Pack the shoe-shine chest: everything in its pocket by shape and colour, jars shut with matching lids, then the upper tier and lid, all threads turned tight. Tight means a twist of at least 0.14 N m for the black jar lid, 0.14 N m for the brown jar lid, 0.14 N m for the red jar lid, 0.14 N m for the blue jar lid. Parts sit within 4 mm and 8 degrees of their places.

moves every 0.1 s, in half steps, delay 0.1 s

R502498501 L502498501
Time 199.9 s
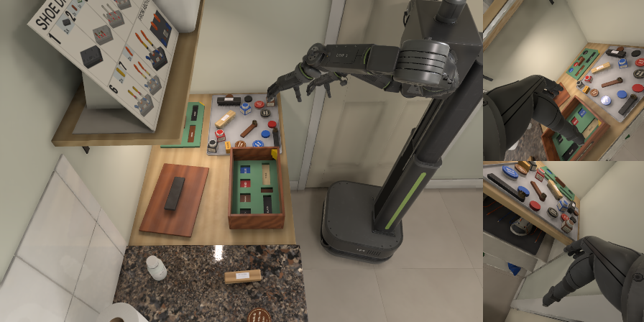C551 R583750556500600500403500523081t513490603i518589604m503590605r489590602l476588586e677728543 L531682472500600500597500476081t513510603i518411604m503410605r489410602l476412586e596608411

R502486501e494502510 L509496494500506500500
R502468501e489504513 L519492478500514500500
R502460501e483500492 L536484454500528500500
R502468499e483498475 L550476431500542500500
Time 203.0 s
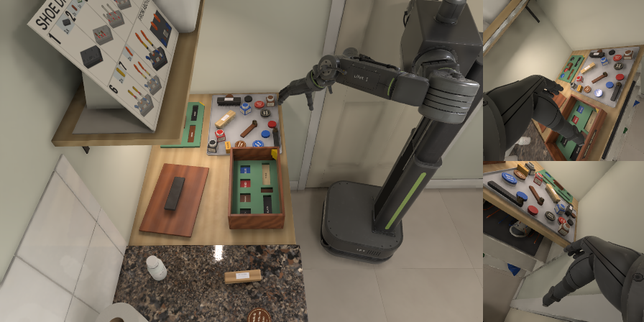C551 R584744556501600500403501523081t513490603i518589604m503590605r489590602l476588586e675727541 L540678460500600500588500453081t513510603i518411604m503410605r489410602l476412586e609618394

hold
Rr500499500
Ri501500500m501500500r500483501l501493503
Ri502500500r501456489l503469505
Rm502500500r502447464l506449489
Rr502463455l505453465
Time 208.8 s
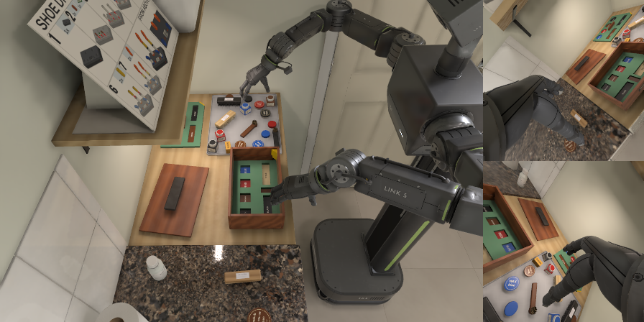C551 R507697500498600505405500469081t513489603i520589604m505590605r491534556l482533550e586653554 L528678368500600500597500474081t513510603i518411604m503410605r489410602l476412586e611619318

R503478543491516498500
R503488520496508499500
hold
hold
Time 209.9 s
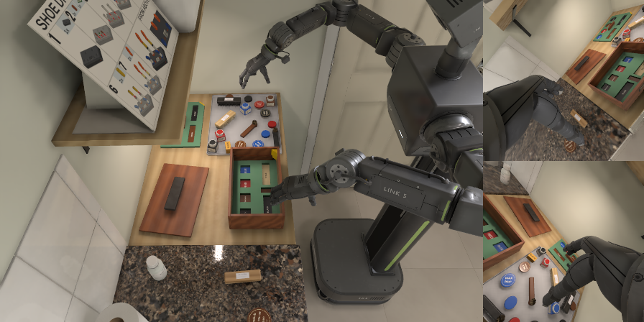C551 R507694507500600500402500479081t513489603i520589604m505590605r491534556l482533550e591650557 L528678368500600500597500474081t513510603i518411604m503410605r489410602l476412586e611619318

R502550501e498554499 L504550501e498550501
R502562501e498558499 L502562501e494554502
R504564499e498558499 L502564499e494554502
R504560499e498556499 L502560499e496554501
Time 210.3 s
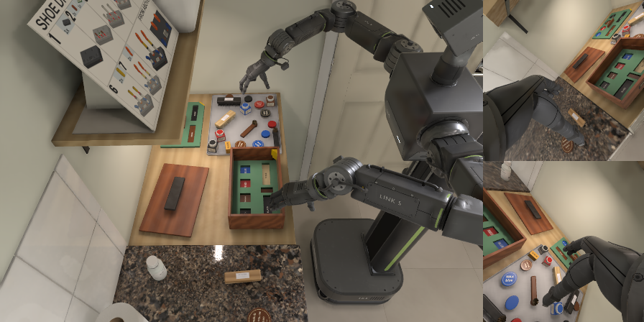C551 R507702507500600500402500479081t513489603i520589604m505590605r491534556l482533550e591657557 L528686368500600500597500474081t513510603i518411604m503410605r489410602l476412586e611626318

R504554499e498554499 L504554499e498554501
R502552499e498554499 L504552501e498552501
R502548501e498552499 L504548501e498550501
R502546501e498550499 L502546499e497548503
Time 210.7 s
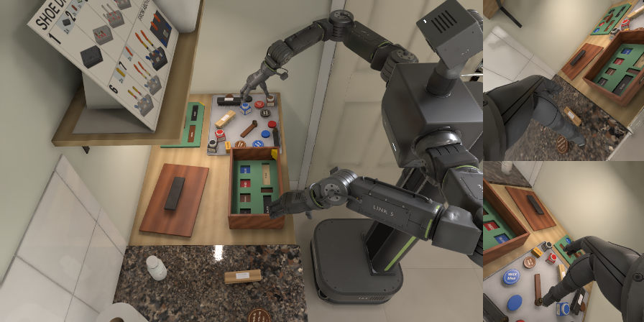C551 R507712507500600500402500479081t513489603i520589604m505590605r491534556l482533550e591667557 L528696368500600500597500474081t513510603i518411604m503410605r489410602l476412586e610635318

R502548501e498552499 L502548499e497550503
R502552499e498554499 L502552499e497552503
R502552499e498556499 L502552499e498554501
R502554499e498554499 L502554499e496554501
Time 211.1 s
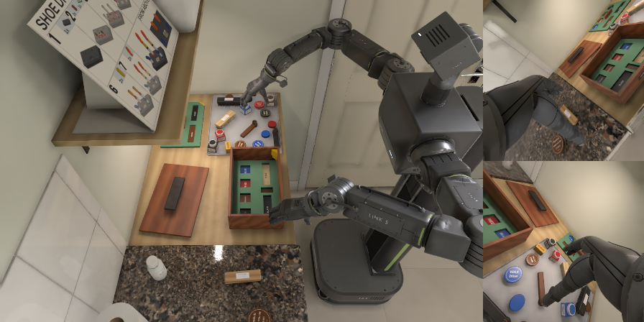C551 R507720507500600500402500479081t513489603i520589604m505590605r491534556l482533550e591675557 L528705368500600500597500474081t513510603i518411604m503410605r489410602l476412586e610644318

R502552499e498554499 L502552499e496552501
R504552499e498552499 L504552501e496550501
R504546499e498548499 L504546501e499548502
R504548501e498550499 L504548501e499550502
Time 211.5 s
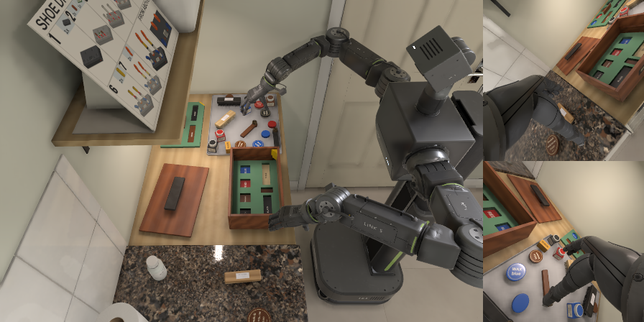C551 R507729507500600500402500479081t513489603i520589604m505590605r491534556l482533550e591684557 L528714368500600500597500474081t513510603i518411604m503410605r489410602l476412586e610653318

R502546501e498552499 L502546499e499552502
R502540499e498550499 L502540499e501550502
R502526499e498536499 L502528499e501536502
hold
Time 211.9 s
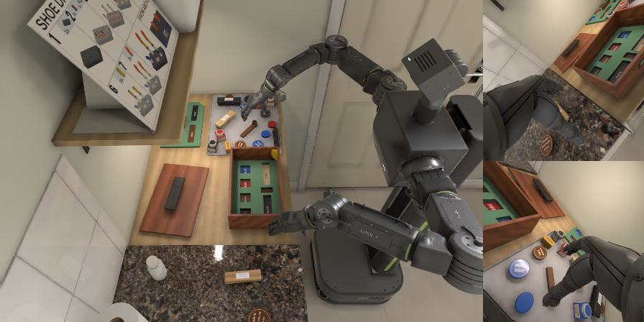C551 R507737507500600500402500479081t513489603i520589604m505590605r491534556l482533550e591693557 L528722368500600500597500474081t513510603i518411604m503410605r489410602l476412586e611662318

R502504499
hold
hold
hold
R494480502
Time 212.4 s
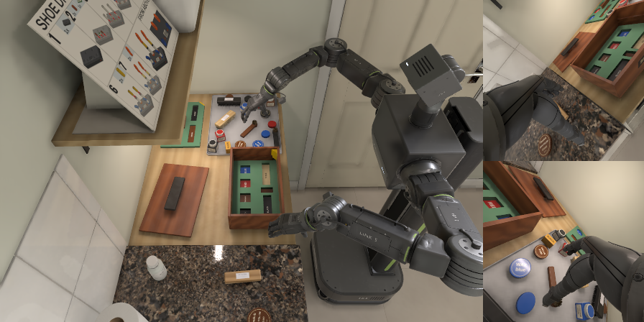C551 R507739507500600500402500479081t513489603i520589604m505590605r491534556l482533550e591695557 L529723368500600500597500474081t513510603i518411604m503410605r489410602l476412586e611664318

R484466500501498502500
R451472500499496504500
R418496501498494509500t500503501i500495501m500497500
R386528500497494511500t500508501i500489501m500492500
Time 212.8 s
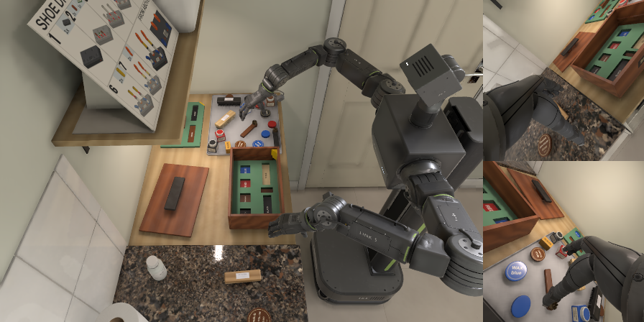C551 R504735507499600500403499478081t513489603i520589604m505590605r491534556l482533550e589694556 L529724368500600500597500474081t513510603i518411604m503410605r489410602l476412586e611664318

R368552501497492513500t500512501i500486501m500488500
R362566501497492513500t500512500i500488500m500488500
R366570502497492513500t500511500i500496500m500488500e413540411
R393568501497494513500t500505500i500496500m500495500
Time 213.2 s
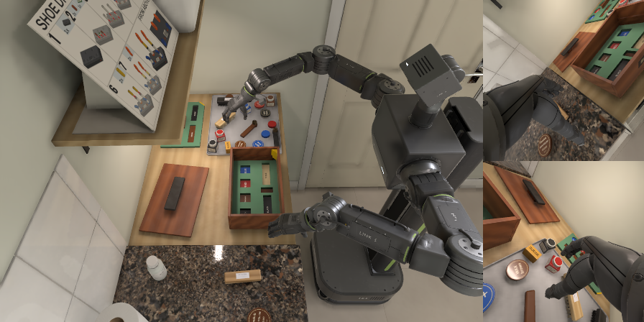C551 R483742507494600498404494473063t513501605i520575606m505578605r491534556l482533550e576698546 L528724368500600500597500474081t513510603i518411604m503410605r489410602l476412586e611664318

R426560501t500503500i501500500m500499500
R461542502500498508500t500509500i500496500m500498500r500500499l501500499
Rt500502500i500499500r500501500l501500500
Rt500507500i500496500m500496500l500500499
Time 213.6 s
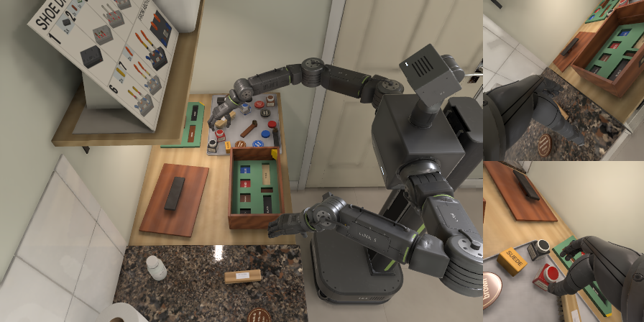C551 R468752507490599496405489470052t513508605i520572606m505573605r491534555l482533550e567704535 L528724367500600500597500474081t513510603i518411604m503410605r489410602l476412586e611664318

Rt500497500i500499500m500499500r500500501l500500501
Ri500500499
Ri500501500
hold
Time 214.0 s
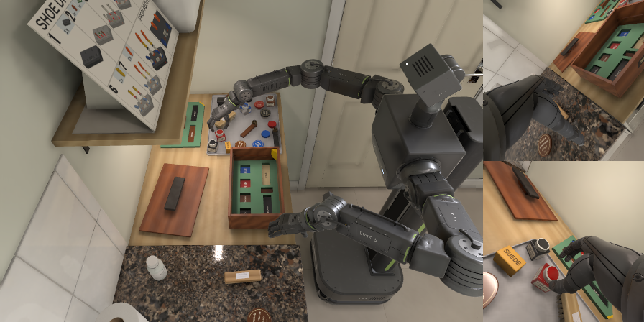C551 R467753508488599496405488470048t513510605i520570605m505570605r492534556l482532550e567705535 L529724368500600500597500474081t513510603i518411604m503410605r489410602l476412586e611664318

Rl500500499
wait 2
R502518499500498500500
R502538499500496500500
R504552499
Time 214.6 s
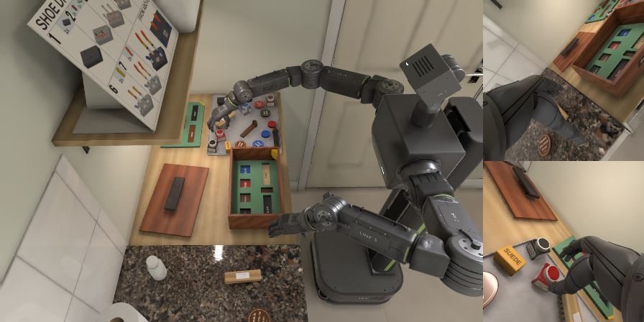C551 R467754508488599496406488470050t513508605i520570605m505570605r492534556l482532550e567705535 L528724368500600500597500474081t513510603i518411604m503410605r489410602l476412586e611664318

R504552499t500503500i500498500m500497500
R504538501t500508500i500492500m500495500
R504522501t500510500i500493500m500495500
Rt500504500m500495500
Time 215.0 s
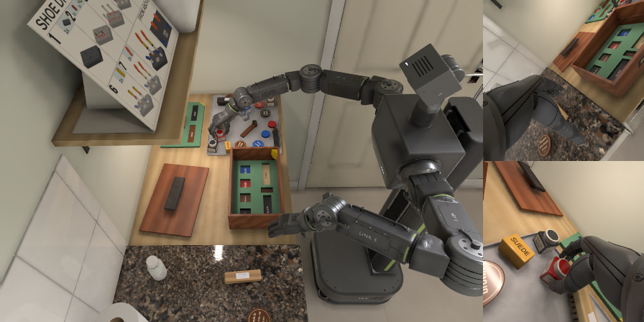C551 R467762507488599496406488468042t513512605i520566606m505567605r492534556l482532550e566709533 L528724368500600500597500474081t513510603i518411604m503410605r489410602l476412586e611664318

R502502499t500499500i500499500m500495500
Rt500503499i500497499m500498499r500500499
R502496499t501512498i499494499m500496499r500500498l501501499
R504476501t502521496i499491499m500493498r500500497l501500498
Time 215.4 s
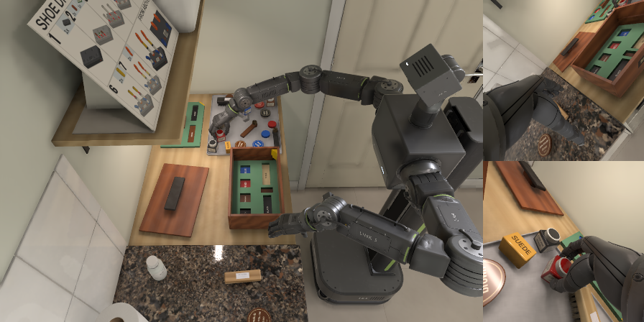C551 R467763507488599496406488469038t513513604i520564605m505564605r492534556l482532550e566710533 L528724368500600500597500474081t513510603i518411604m503410605r489410602l476412586e611664318

R505450497500498500500t502522495i499490498m500492498
R511424480500488500500t502522495i499488498m500490498r500500497l501500498
R522410457500476500500i499487497m499489497l501500498e500462508
R535404427499458502500r500500498e504462509
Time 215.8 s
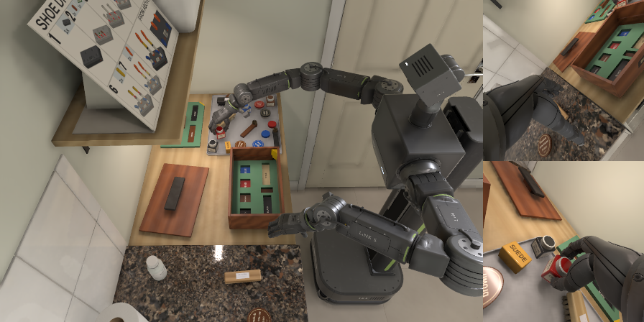C551 R468755506489599496407488465035t513516604i520563605m506564605r492534553l483533547e567707534 L528724368500600500597500474081t513510603i518411604m503410605r489410602l476412586e611664318

R547404401499444502500m499490497r500500498l500500498
R556410380499434504500
R561420369497428505500
R565438359497422505500t501522494i499489498r500500498l500501498
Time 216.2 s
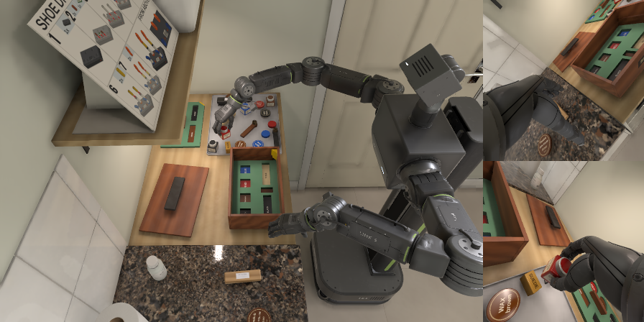C551 R475740489489599492422486439035t513516605i520563605m505563605r492533550l482533545e567702535 L528724368500600500597500474081t513510603i518411604m503410605r489410602l476412586e611664318

R566458355496418507500
R569484350496416509500e467514444
R567506352496418509500e469522438
R563540362496424509500r500501499l500501499e470536431
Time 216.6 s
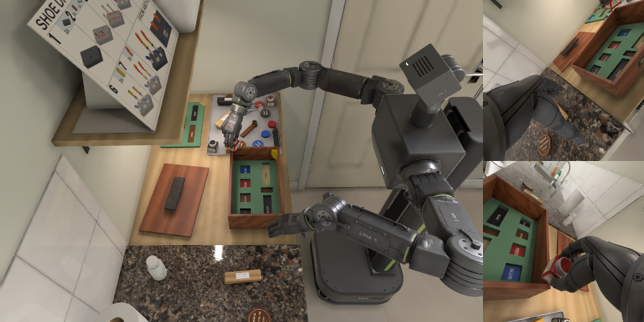C551 R486734465489598486458483411035t512516604i520563605m505563605r492533549l482534544e563702530 L528724368500600500597500474081t513510603i518411604m503410605r489410602l476412586e611664318

R557572378496432509500e473552428
R546592406496448507500e482560437
R533596436495464505500e489558449
R520586466497480503500r500501499
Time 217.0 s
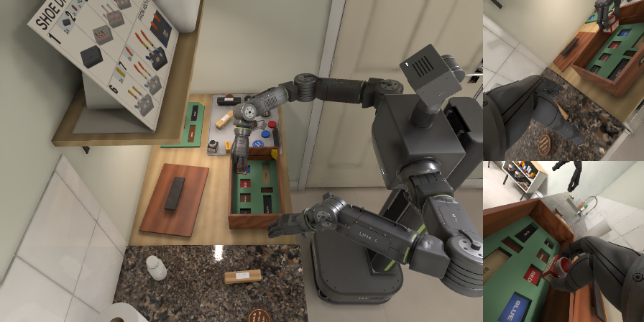C551 R494745445491598481494480402035t512516604i520563605m505563605r492534548l482535543e559709519 L528724367500600500597500474081t513510603i518411604m503410605r489410602l476412586e611664318

R511570487499490502500
R505542497
R504520501
hold
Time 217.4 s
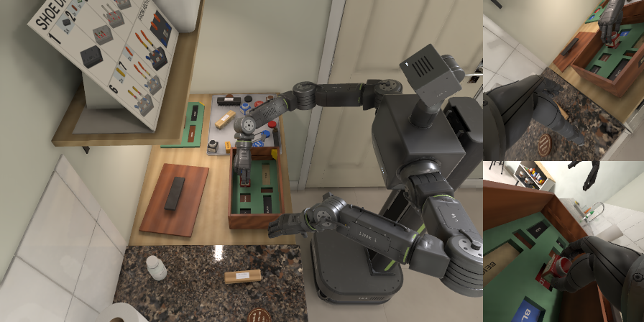C551 R495756442491597479501479402035t512516604i520563605m505563605r492535547l482535543e558716515 L528724367500600500597500474081t513510603i518411604m503410605r489410602l476412586e611664318

R502500501 L502498501
hold
hold
R503506503
R505512505500502500500
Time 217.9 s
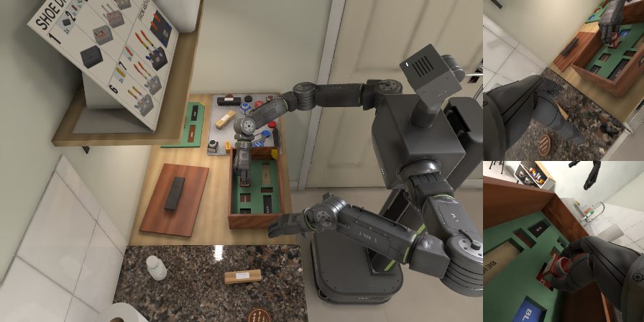C551 R495757442491597479501479402035t512516604i520563605m505563605r492535547l482535543e558717515 L528724367500600500597500474081t513510603i518411604m503410605r489410602l476412586e611664318

R508512508
R511506512
hold
R506502507502500499500
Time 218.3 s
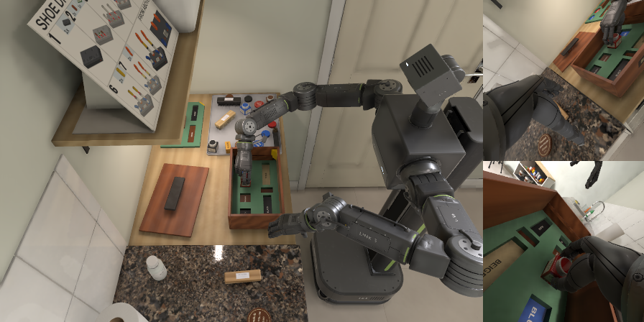C551 R496759443491597479500479402035t512516604i520563605m505563605r492535547l482535543e559718516 L528724367500600500597500474081t513510603i518411604m503410605r489410602l476412586e611664318

R500502500509500494500
R497506497513500488500
R495512495515500486500
R497516495512500489500
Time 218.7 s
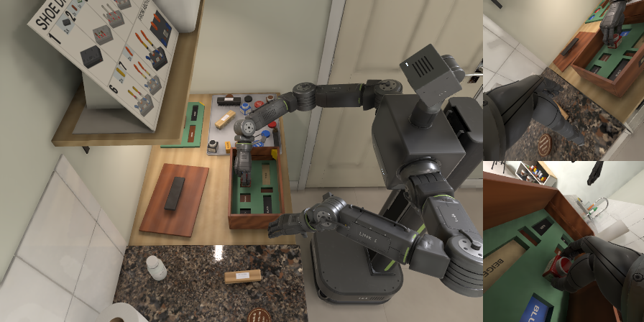C551 R496760443495599484499484401035t512516604i520563605m505564605r492535547l482535543e558717514 L528724367500600500597500474081t513510603i518411604m503410605r489410602l476412586e611664318

R499512496508500492500
hold
hold
hold
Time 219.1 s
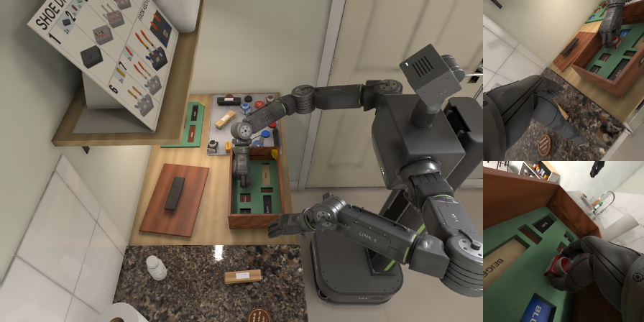C551 R496762442500599488499488401035t512516604i520563605m505564605r492535547l482535543e557716509 L528724367500600500597500474081t513510603i518411604m503410605r489410602l476412586e611664318

hold
Rt501511498i499494499m500495499
Rt500499500i500499500m500499500
R503496503i500501500m500501500
R503492503t500499500i500502500m500502500
R503474503t500499500i500503500m500503500
R501448502t500498500i500503500m500503500
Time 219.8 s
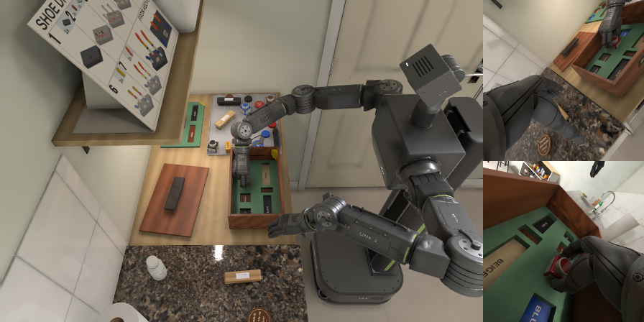C551 R496762442500599489499489401039t512513604i520565605m505565605r492535547l482535543e557716509 L528724367500600500597500474081t513510603i518411604m503410605r489410602l476412586e611664318

R501414504500502500500t500493500i500506500m500506500r500499503l500500502e494454510
R501388510500508500500t501495500i500504500m500504500l500499502e492440517
R493390529501522498500r500499506l500498505
R486408549503540495500t501505500i500497500m500497500r500500506l501498506
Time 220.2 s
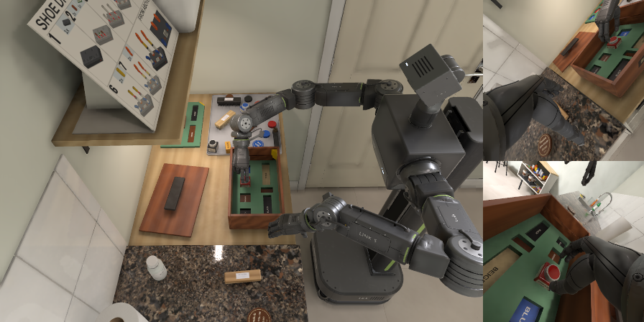C551 R495750443500599489497489401049t512509604i520570605m505570605r492534549l482535544e556710511 L528724367500600500597500474081t513510603i518411604m503410605r489410602l476412586e611664318

R475444571505558495500t500506500i500495500m500495500
R469472587504570493500
R466490593505578495500t500504500i500495500m500495500l500500501
R465496596505580495500t500502500i500499500m500499500e528468561
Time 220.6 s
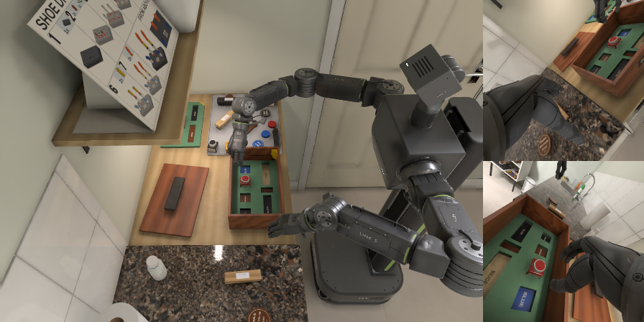C551 R491738453500600491469492405041t513513605i520566605m505567605r492534555l483532550e558702520 L528724367500600500597500474081t513510603i518411604m503410605r489410602l476412586e611664318

R465498596505582497500t501509499i500496499m500496499r500500499l500501499e523468550
R465498596507582496500t500501500i500499500m500499500r500499500l500501500e523466540
R465498596507582496500t500508499i500495499m500495499r500500499l500500499e518470528
R465500596505582497500t499497500i500500501m500499500r500500501l500500501
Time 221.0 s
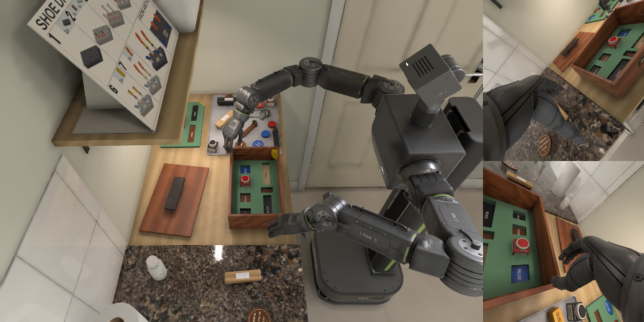C551 R485738469499600495429496430031t513519604i520563605m505563605r492534555l482533549e563697530 L528724368500600500597500474081t513510603i518411604m503410605r489410602l476412586e611664318

R464508594506580498500
R467522587506574498500
R476554566506558500500
R483582546504540501500
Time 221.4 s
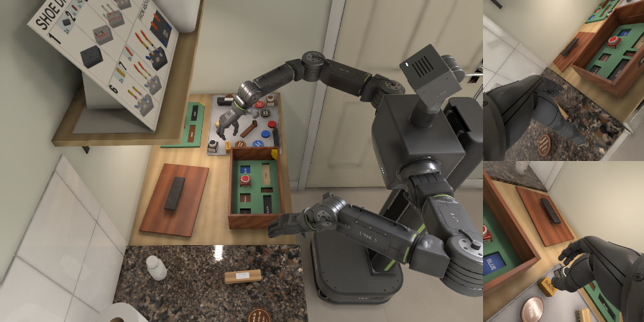C551 R479740485500600499405500468033t512517604i520563606m505562605r492534555l482533550e565694533 L528724368500600500597500474081t513510603i518411604m503410605r489410602l476412586e611664318

R494590524
R499578511e494528491
R503548503
hold
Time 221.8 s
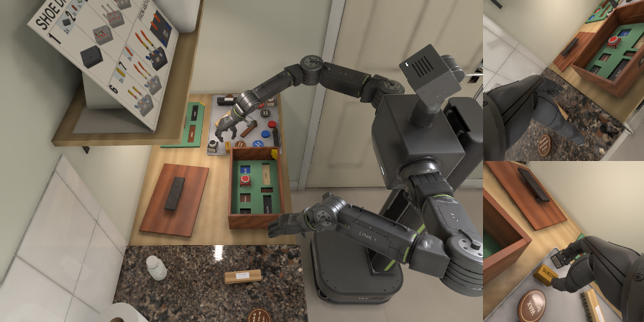C551 R477753491500600500401500485034t512516604i520563606m505562605r492534556l482533550e565699532 L528724368500600500597500474081t513510603i518411604m503410605r489410602l476412586e611664318

hold
hold
hold
R502516499500502500500
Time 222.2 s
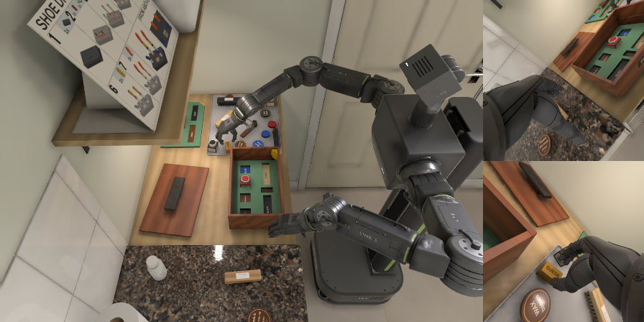C551 R477756491500600501401500485034t512516604i520563606m505562605r492534556l482533550e565699532 L528724368500600500597500474081t513510603i518411604m503410605r489410602l476412586e611664318

R502530499
R502540499
R502538501t500502500i500495499m500498500
R502528501t500508500i500493499m500493500
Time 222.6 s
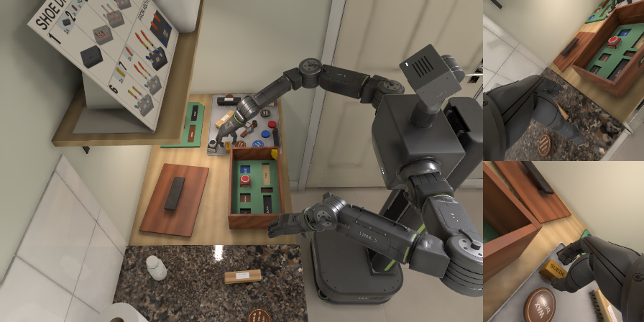C551 R477760490500600501401500486033t512516604i520563606m505562605r492534556l482533550e564701531 L528724368500600500597500474081t513510603i518411604m503410605r489410602l476412586e611664318

R502516501t500510500m500491500
R502506501498500501500t500504500i500495500m500496500
Rt500498500i500496500m500501500
Rt501503499i500499500m500499499
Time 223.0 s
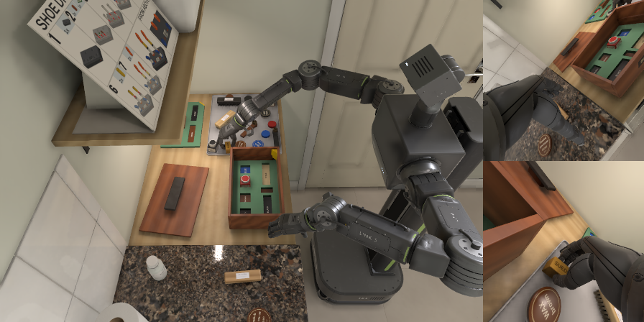C551 R477763490500600500401500486022t512522604i520556605m505556605r492534556l482533550e564703531 L528724368500600500597500474081t513510603i518411604m503410605r489410602l476412586e611664318

R502496499t501511498i499497499m500495499r500500498l500500498
R504474499t502519495i499495498m500492497
R507444494500496500500i499493498r500500497l501500498
R516406481499486498500i499491498m500491497l501500498
